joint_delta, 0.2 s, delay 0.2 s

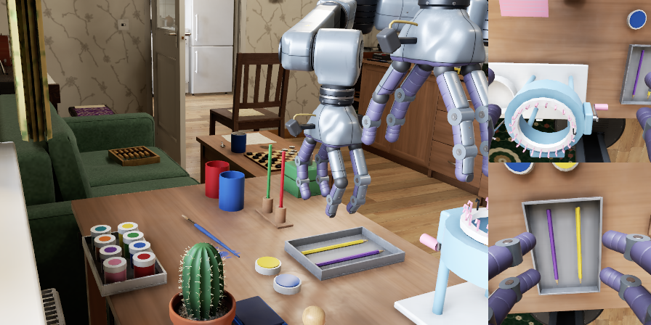R joints 96 32 -104 79 -83 80 -42, 667 -71 883, 0 0 -100, -4 -100 0, 67, tips 22 -43 176, 22 43 176, -22 43 176, -22 -43 176. L joints 100 41 -88 75 -86 99 -56, 697 174 1046, 0 0 -100, -1 -100 0, 151, tips 22 88 176, 22 -88 176, -22 -88 176, -22 88 176. Torso joints 587. Camera 1200 661 1220, -42 -86 -29, -90 43 3

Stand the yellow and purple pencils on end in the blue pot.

R462479489479477459484501t500500499i500501500m500501500r500500500
